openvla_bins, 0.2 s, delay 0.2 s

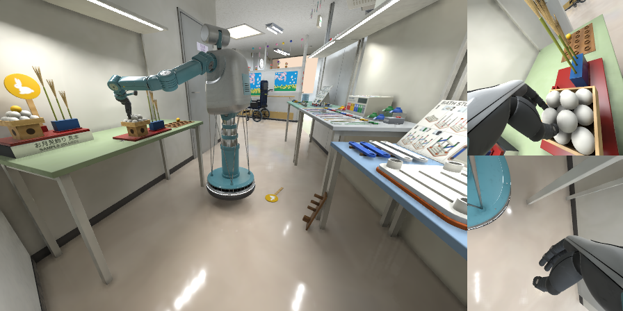R -59 -214 1861, 58 52 63, -80 50 33, 24, tips 15 27 124, 21 66 125, 4 66 126. L -671 -252 1095, 1 93 37, 41 33 -85, 21, tips 15 -22 124, 15 -70 126, 7 -45 63. Base. Camera 1036, -1 -93 -37

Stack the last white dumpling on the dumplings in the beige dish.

128 128 128 128 128 128 63 128 128 128 128 128 128 128 128 128 128 128 128 128 128 128 66 128 129 128 128 127 128 128 128 128 128 128 128
